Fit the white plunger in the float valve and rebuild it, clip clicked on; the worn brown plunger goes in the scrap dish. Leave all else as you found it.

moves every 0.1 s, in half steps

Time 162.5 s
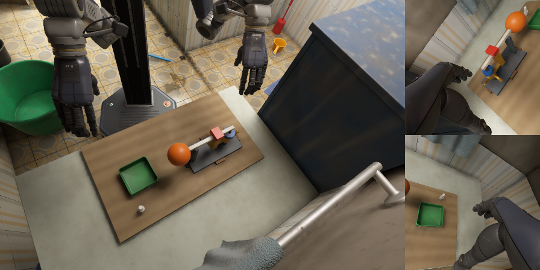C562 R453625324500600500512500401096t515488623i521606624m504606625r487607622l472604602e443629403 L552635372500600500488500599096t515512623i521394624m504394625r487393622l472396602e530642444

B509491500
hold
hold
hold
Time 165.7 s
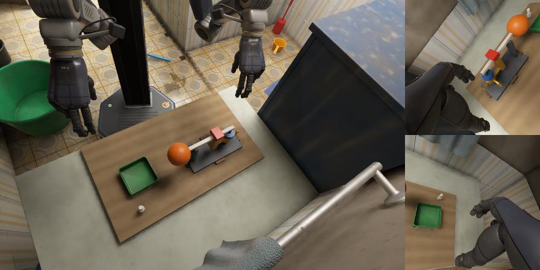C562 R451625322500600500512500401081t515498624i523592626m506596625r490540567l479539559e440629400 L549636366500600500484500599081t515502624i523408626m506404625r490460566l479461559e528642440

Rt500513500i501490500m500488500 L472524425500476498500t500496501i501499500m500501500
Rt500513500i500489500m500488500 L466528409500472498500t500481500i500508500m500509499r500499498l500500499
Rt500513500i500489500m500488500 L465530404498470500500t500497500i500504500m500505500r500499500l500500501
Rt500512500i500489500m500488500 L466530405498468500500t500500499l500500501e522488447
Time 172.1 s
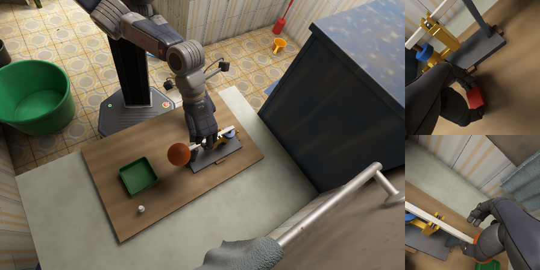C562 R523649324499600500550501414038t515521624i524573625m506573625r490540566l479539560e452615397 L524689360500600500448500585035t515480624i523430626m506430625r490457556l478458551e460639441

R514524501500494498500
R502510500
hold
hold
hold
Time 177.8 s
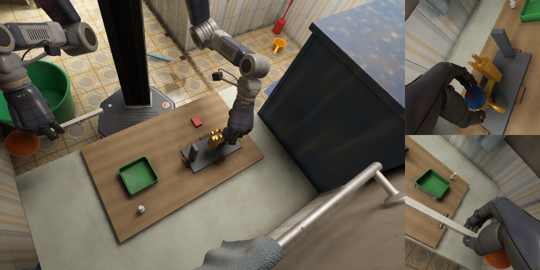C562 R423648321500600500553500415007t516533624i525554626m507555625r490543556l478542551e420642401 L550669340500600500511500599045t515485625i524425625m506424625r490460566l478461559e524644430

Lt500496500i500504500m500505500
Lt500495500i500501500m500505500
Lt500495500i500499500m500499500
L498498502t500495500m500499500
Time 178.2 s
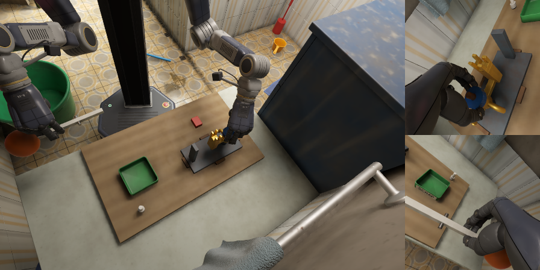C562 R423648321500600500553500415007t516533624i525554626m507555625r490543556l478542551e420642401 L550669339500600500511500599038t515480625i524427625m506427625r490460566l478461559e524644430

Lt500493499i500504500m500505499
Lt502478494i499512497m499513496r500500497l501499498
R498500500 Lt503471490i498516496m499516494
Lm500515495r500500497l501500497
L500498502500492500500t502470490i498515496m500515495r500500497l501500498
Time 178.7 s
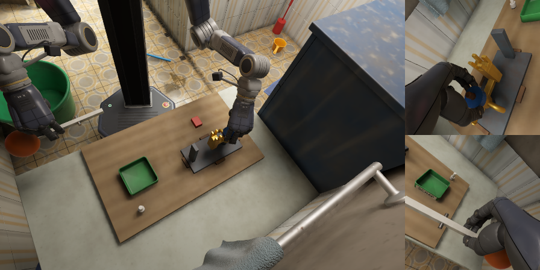C562 R423648321500600500553500415007t516533624i525554626m507555625r490543556l478542551e420642401 L550669339500600500511500599034t515478624i524429625m506429625r490460563l479460557e524644430

L500498502500484500500l500500498
L500498502500474500500t503469490i498516496m499516495r500500497l500500498
L502498502500460500500t505465487i498518495m499518493l500500498
L502498500500434498500t507461485i497520495m499520493r500499497l500499498
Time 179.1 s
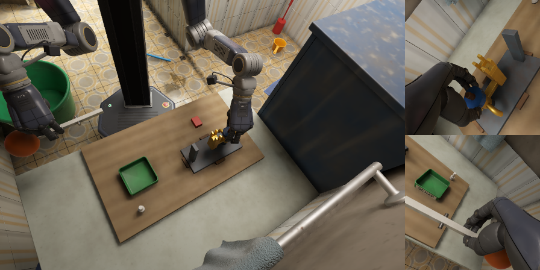C562 R423648321500600500553500415007t516533624i525554626m507555625r490543556l478542551e420642401 L549669339499600500485500599033t510477624i525430625m506429625r490460560l479460554e520646430

L504498502500410498500t510460484i497520494m500521492l500499498
L504498502500400498500t512459483i496519494r500499498l500499498
L504498502500406498500r500499498l500499498
L502498502500440500500t509461485i496518495m499519493
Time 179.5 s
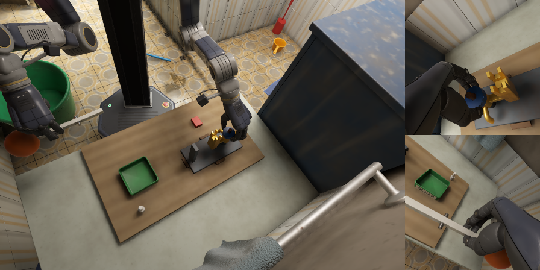C562 R423648321500600500553500415007t516533624i525554626m507555625r490543556l478542551e420642401 L550669339500600500431500572033t514478624i525430625m507430625r490459557l478459552e513648429

L502498502500478500500t508460484i497519494r500499499l500499499
Lt507458482m499519492r499499499
L500498500i496520493
Lt503467489i497515496m500514495r500499500
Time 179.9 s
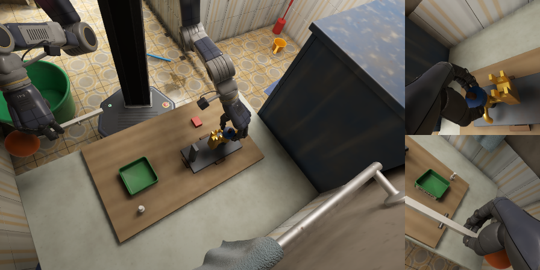C562 R423648321500600500553500415007t516533624i525554626m507555625r490543556l478542551e420642401 L550669340500600500424500565033t517478624i524430625m506431625r490458556l478458551e513647428

L506500496t501488498i499505499m500505499r501500500e516496497
L512502489t500501500i501500500m500499500
L515504485t500501500i501497500m500497500
L519506481t501499499i501494500m500495500
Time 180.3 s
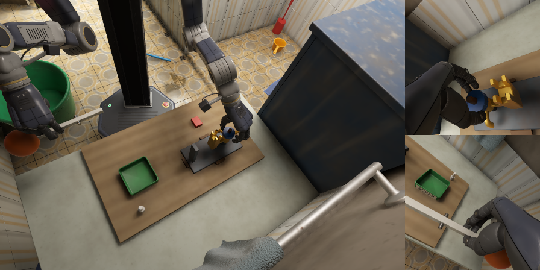C562 R423648321500600500553500415007t516533624i525554626m507555625r490543556l478542551e420642401 L552669338500600500424500565046t515490625i525429625m506430625r491458556l478458551e516647427

L513506471t501497499i500494500m500495500
L506502462t501498499i499489500m500488500r500501504l500500503
L514500461t501498500i499486500m500485500r499501504l501502505
L528500467t498496500i499490500r499502507l501503504
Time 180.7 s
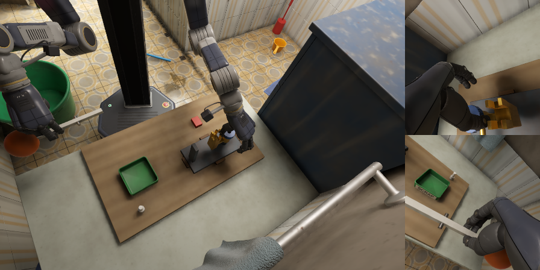C562 R422648320500600500553500415007t516533624i525554626m507555625r490543556l478542551e420642401 L553669330500600500424500565067t520498624i524415625m506416625r490459560l478459555e522644421

L539500482t495495500l501502504
L542498498t493494500r500501505l500500503
L537498516t490494500r500500502l500500503
L529498531t487497500r500500502
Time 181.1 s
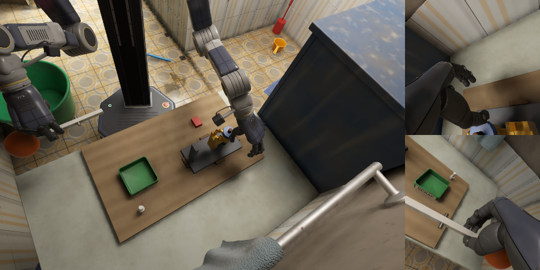C562 R423648320500600500553500415007t516533624i525554626m507555625r490543556l478542551e419642401 L562669329500600500423500564059t519487624i524413625m506413625r490460565l479461559e526643419

L512500541t488502500
L492502542t492507499
L474502535t496509499
L461500524t501509500
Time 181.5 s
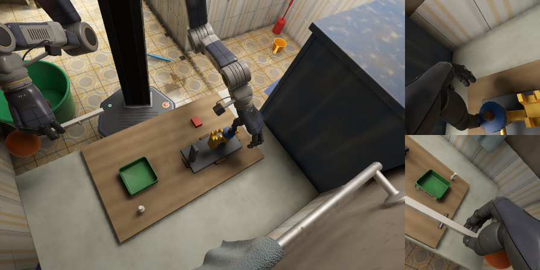C562 R423648321500600500553500415007t516533624i525554626m507555625r490543556l478542551e420642401 L560669337500600500423500564062t507490623i524413625m506413625r490460566l479461559e521645424

L458500506t503508500e488506509
L461500490t506506501e502500498
Rt504519494i497491497 L471500475t509503501e513494485
L482500465t512499501
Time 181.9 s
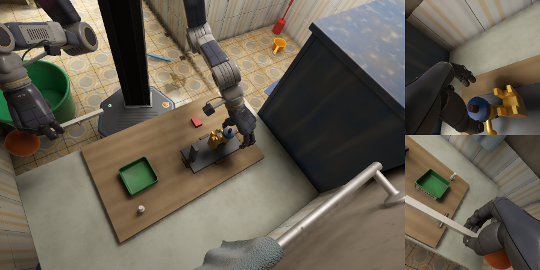C562 R423647321500600500553500415007t516533624i525554626m507555625r490543556l478542551e420642401 L554669335500600500424500565074t505502623i524413625m506413625r490460566l479461559e520646425

L502498462t513494501
L522498465t510490501
Ri498488496 L535500478t502489501
L542498496t497490501
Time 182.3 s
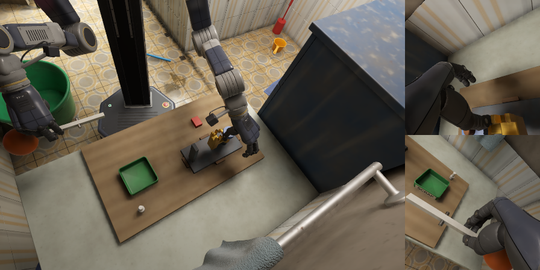C562 R423648320500600500553500415007t517533625i525555627m506555625r490543556l478542551e420642401 L557669327500600500424500565068t524496624i524413625m506413625r490460566l479461559e525643419

L539496514t494491500
L529498531t492495500
L510500540t490500500
L492502542t490506500
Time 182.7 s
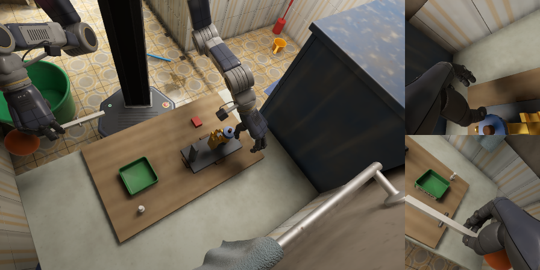C562 R423648321500600500553500415007t517533625i525555627m507555625r490543556l478542551e420642401 L563668332500600500423500564054t519482624i524413625m506413625r490460566l479461559e525643422

L474504537t492511500
L461504526t496514500
L454502508t501515500
L457500490t505511500
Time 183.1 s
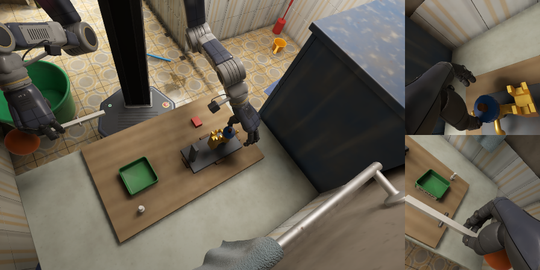C562 R423648321500600500553500415007t517533625i525555627m507555625r490543556l478542551e420642401 L556668337500600500424500565068t505496623i524413625m506413625r490460566l479461559e519646426

L467500474t509507500
L482500465t511501500e529488479
L504498464t511496501
L522498467t507492501
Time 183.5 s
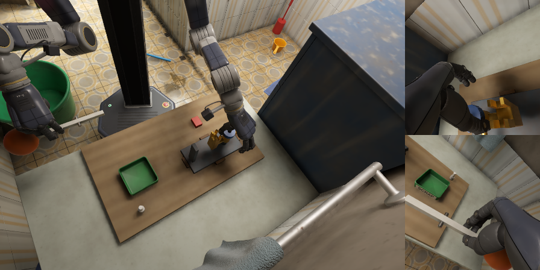C562 R422648321500600500553500415007t517533625i525555627m507555625r490543556l478542551e420642401 L554668330500600500424500565075t520503624i524413625m506413625r490460566l479461559e523644422

Rt502518494 L535498478t501491501
L540498494t497490500
L539498514t493491500
L531498531t491493500
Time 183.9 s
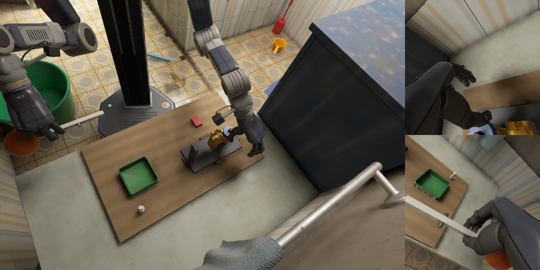C562 R423648320500600500553500415007t516533625i525554627m507555625r490543556l478542551e419642401 L561668329500600500423500564061t524489624i524413625m506413625r490460566l479461559e526642419

L512500541t489499500
L494500544t489504500
L474502537t492509500
L461502524t496511500
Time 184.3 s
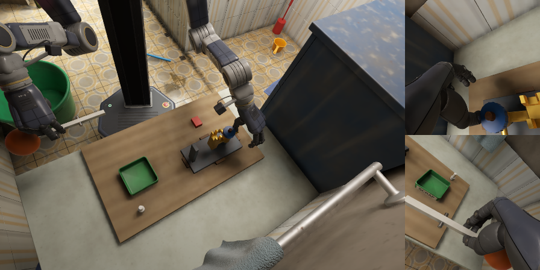C562 R423648321500600500553500415007t516533625i525554627m507555625r490543556l478542551e420642401 L561668337500600500423500564059t509487624i524413625m506413625r490460566l479461559e522645424

L456502506t501512500
L457502490t504509500
L467500476t509506501
L479498471t511501501
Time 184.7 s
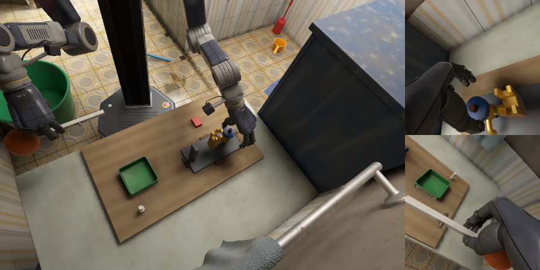C562 R423648321500600500553500415007t516533625i525554627m507555625r490543556l478542551e420642401 L553668334500600500424500565074t510502623i524413625m506413625r490460566l479461559e519645424

L481498487t511496501
L481498513t506493501
L484494535t502494500e479508523
L490492541t498496500
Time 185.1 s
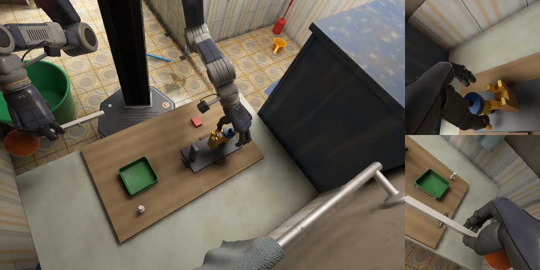C562 R423648321500600500553500415007t516533625i525554627m507555625r490543556l478542551e420642401 L550667337500600500424500565067t518495624i524413625m506413625r490460566l479461559e517646426

L495494526
hold
L498500502
Lt499500500
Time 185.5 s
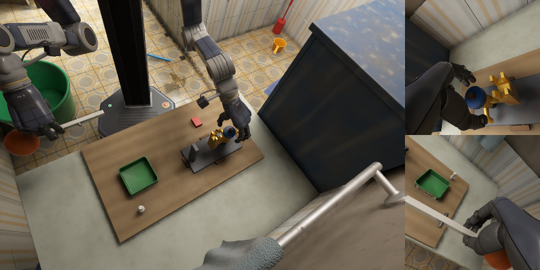C562 R423648321500600500553500415007t516533625i525554627m507555625r490543556l478542551e420642401 L550667339500600500424500565066t516494624i524413625m506413625r490460566l479461559e515647428

R498498502 L498498502t499495500i500505500m500504500
Lt500494500m500505500
Li500506500m500505500
Lt500495500i500505500m500505500
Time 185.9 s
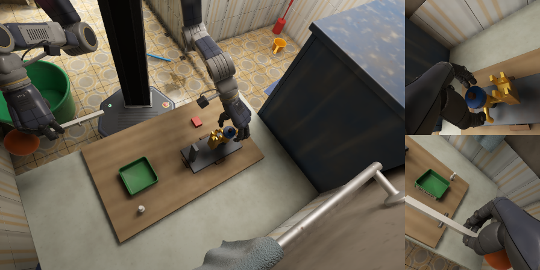C562 R423648321500600500553500415007t516533625i525554627m507555625r490543556l478542551e420642401 L550667340500600500424500565055t515488624i524419625m506418625r490460566l479461559e515647428

Lt500496500i500505500m500505500
Lt500496500i500505500m500504500
Lt500496500i500505500m500504500
Lt500496500i500505500m500504500
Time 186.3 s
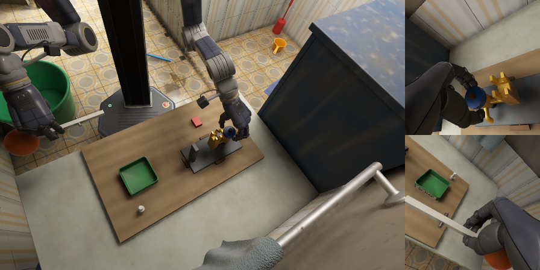C562 R423648321500600500553500415007t516533625i525554627m507555625r490543556l478542551e420642401 L550667340500600500424500565044t515483624i524426625m506423625r490460566l479461559e515647428

Lt500496500i500505500m500504500
Lt500496500i500505500m500504500
Lt500496500i500499500m500504500
Lt500501500i500499500m500504500
Lt499500500i500501500m500499500
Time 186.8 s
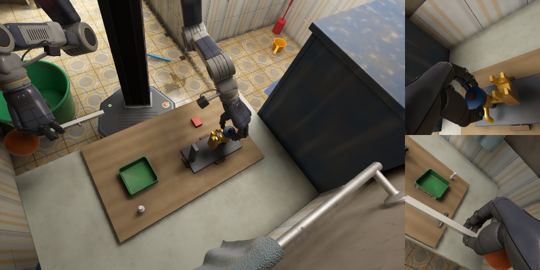C562 R423648321500600500553500415007t516533625i525554627m507555625r490543556l478542551e420642401 L550667340500600500424500565038t515481624i524427625m506428625r490460566l479461559e515647428

Lt500494499i499505499m500502499r500500499
Lt501488498i499507499m500504499r500500497l501500497
Lt501493499i499504499m500503499
L498498502500498500500t501492499i499505499m500503499r500500497
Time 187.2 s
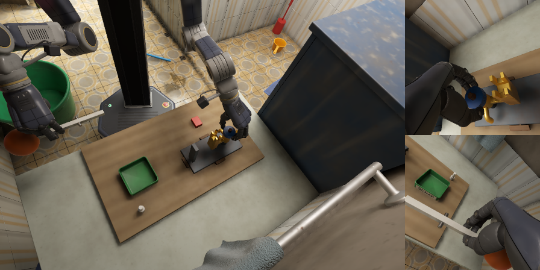C562 R423648321500600500553500415007t516533625i525554627m507555625r490543556l478542551e420642401 L550667340500600500424500565036t515479624i524429625m506428625r490460564l479461557e515647428

L498498502500488500500t501491499i499506499m500504499r500500497l501500498
L500498502500476500500t500490498l500500498
L498500502500458500500r500500497l500500498
L498498502500448498500t500489498l500500498
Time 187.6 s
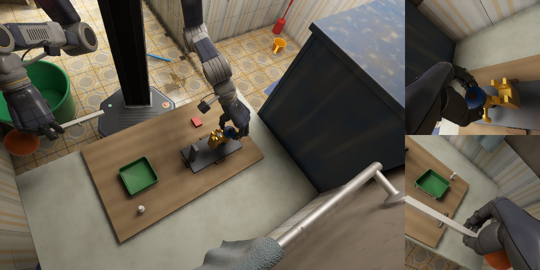C562 R423648321500600500553500415007t516533625i525554627m507555625r490543556l478542551e420642401 L550667340499600500416499554036t515479624i524428625m506428625r490460561l479461555e517646425

L498492502500464498500i500507499m500505499r500499497l500499498
L500488502t501488498i499508499l500499498
L500490502t501487497i499508498m500506498r500499498
Rt501518494i496488495m499493497 Lt502485497i499509498m500508498r500499499l500499499
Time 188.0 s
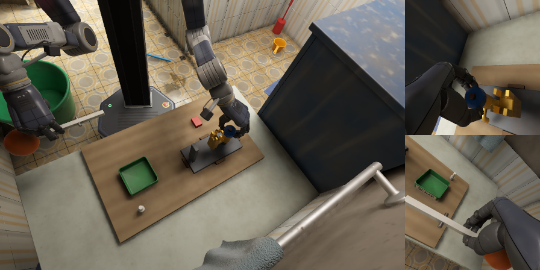C562 R423648321500600500553500415007t516533625i525554627m507555625r490543556l478542551e420642401 L550666340500600500406500535035t514479624i524429626m506428625r490459558l479460552e519645422

Lr500499499l500499499
Lt502484497i499509498l500499499
L498496502r499499499
L498484502
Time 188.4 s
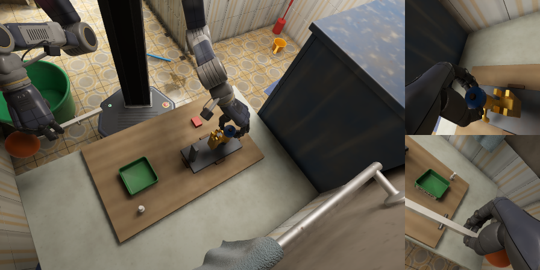C562 R423648321500600500553500415007t515533625i525554626m506556626r490543556l478542551e420642401 L550665340500600500406500535035t515479624i524429625m506429625r490458557l478459551e519645422

L498470502
L498454502
L498448508
L496474536500502500500e497504516
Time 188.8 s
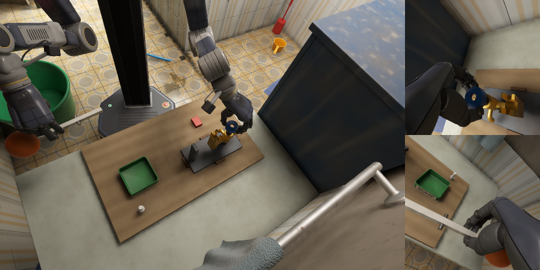C562 R423648321500600500553500415007t515533625i525554626m506556626r490543556l478542551e420642401 L550657340500600500406500535035t515479624i524429625m506429625r490458556l478458551e522644418

L493510570
L492534588500504502500
Rt504518494i497489496m500492496 L492546590
L492554584500502500500
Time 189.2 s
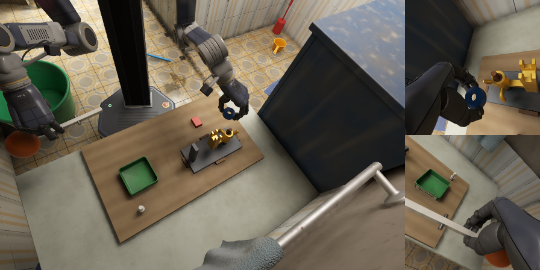C562 R423648321500600500553500415007t515533625i525554626m506556626r490543556l478542551e420642401 L549661355499600500407499537035t515479624i524429625m506429625r490458556l478458551e503649433

L491564574500502498500
L494580552502504498500
L497590528
L499582512500502500500
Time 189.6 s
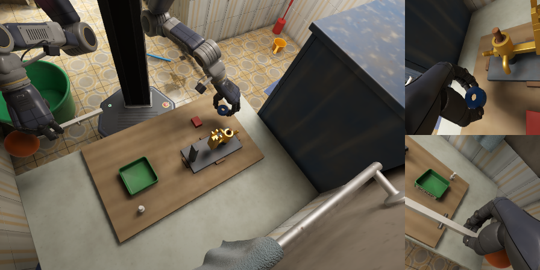C562 R423648321500600500553500415007t516533625i525554626m507556626r490543556l478542551e420642401 L548680369500600501408500540035t515479624i524429625m506429625r490458556l478458551e477646440

L498564504
L500540502
L498522500
L498510500
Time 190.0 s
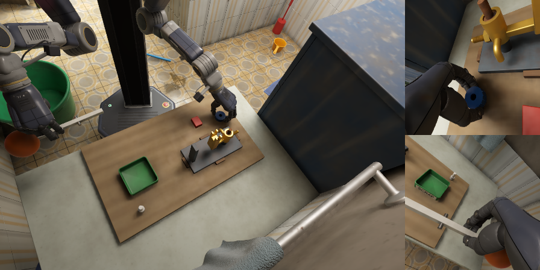C562 R423648321500600500553500415007t516533625i525554626m507556626r490543556l478542551e420642401 L548690369500600500408500540035t515479624i524430625m506429625r490458556l478458551e474645441

hold
L498504502
hold
Lt502488498i499506499m500505499r500499500
Lt501496500i500502500m500502500
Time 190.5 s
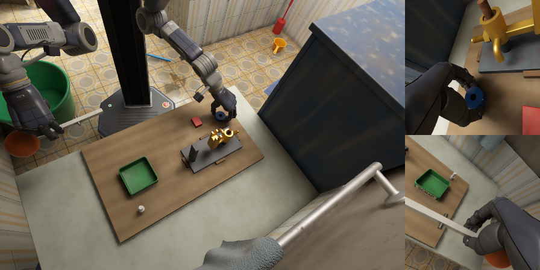C562 R423648321500600500553500415007t516533625i525554626m507556626r490543556l478542551e420642401 L548690369500600500408500540035t515479624i524430625m506429625r490458556l478458551e474645441

L498506502t500501500i500499500m500499500r500501500
Lt500502500i500498500m500498500r500501500
L498502502t500503500i500496500m500496500
L498488502t500505500i500495500m500496500
L498470502500502500500t500508500i500491500m500492500r500501504l500501504
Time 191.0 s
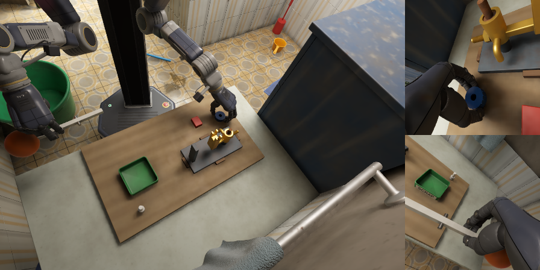C562 R423648321500600500553500415007t516533625i525554626m507556626r490543556l478542551e420642401 L548689369500600500408500540042t514483624i524426625m506425625r490459556l478458551e474645441

L500442500500508500500t500505500l500501503
L500422494500514500500i500497500r500501507l501502506
L501416468500518500500t501500500l501500503
L503420440500522500500r500500504l500500503
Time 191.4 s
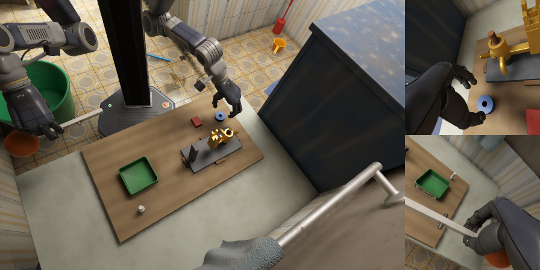C562 R423648321500600500553500415007t516533625i525554626m507556626r490543556l478542551e420642401 L548676367500600500412500547053t514487624i524420625m506419625r490460562l478460556e482647440

L506426424500522500500r500500502l500500502
L506432418500522500500r500500502
L506436418500522500500e640486445
L504442424498520500500l501500501e622476444
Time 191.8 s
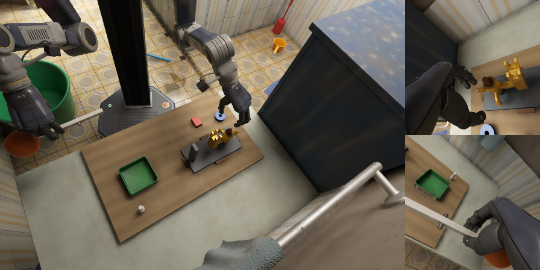C562 R423648321500600500553500415007t516533625i525554626m507556626r490543556l478542551e420642401 L549659348500600501422500563053t515487624i524420625m506419625r490460566l478460558e511648429

L504468448498516500500e568480463
L499498472498512500500l500501501
L500506492498508500500
hold
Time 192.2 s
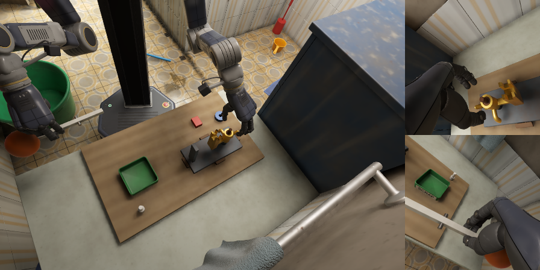C562 R423648321500600500553500415007t516533625i525554626m507556626r490543556l478542551e420642401 L549656340500600500429500570053t515487624i524420625m506419625r490460566l478461560e520645424

L500498502
hold
hold
hold
L498508502t500495500i499505500m500505500
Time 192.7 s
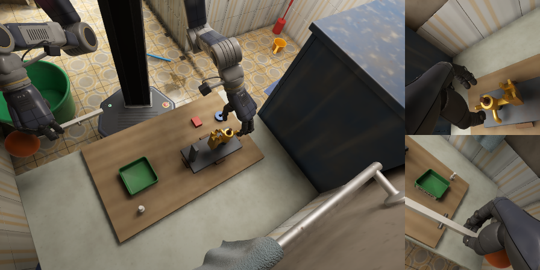C562 R423648321500600500553500415007t516533625i525554626m507556626r490543556l478542551e420642401 L550656340500600500429500570053t515487624i524420625m506419625r490460566l478461560e520645425

L498520500
Rt504518494m499491496 L500528500t500495500i500505500
L500532500t500496500i500505500m501504500
L498528500500500500500t500496500m501504500
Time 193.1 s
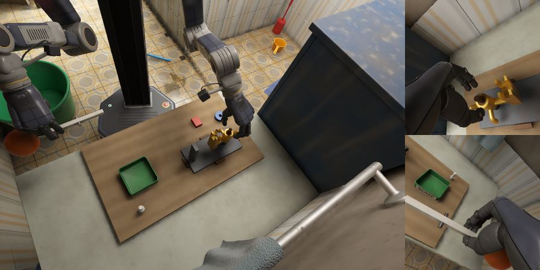C562 R423648321500600500553500415007t516533625i525554626m507555626r490543556l478542551e420642401 L550663339500600500429500570040t515481624i524427625m506426625r490460566l478461560e517646426

L498520502t500496500i500505500m500504500
L500508502t500496500i500504500m500505500
Lt500496500i500504500m500505500
Lt500496500i500504500m500504500
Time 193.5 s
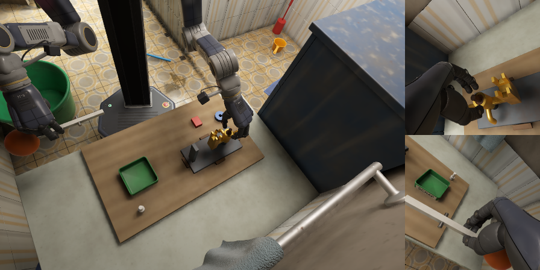C562 R423648321500600500553500415007t516533625i525554626m507555626r490543556l478542551e420642401 L550665339500600500429500570029t515476624i524432625m507432625r490460566l478461560e515647427

Lt500496500i500504500m500505500
Lt500496500i500505500m500505500
Lt499496500i500505500m500505500
Lt499496500i500505500m500505500
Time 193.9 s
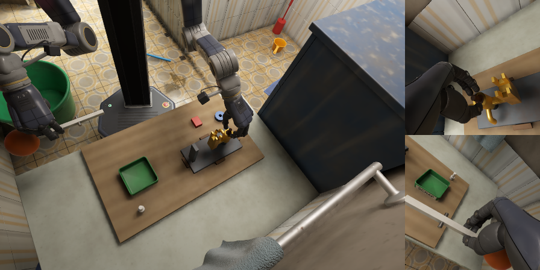C562 R423648321500600500553500415007t516533625i525554626m507555626r490543556l478542551e420642401 L550664339500600500429500570020t515472624i524437625m506437625r490460566l478461560e515647427

Lt500496500i500505500m500505500
L498500502t500496500i500505500m500505500
Lt500496500i500505500m500505500
Lt500495500i500505500m500505500
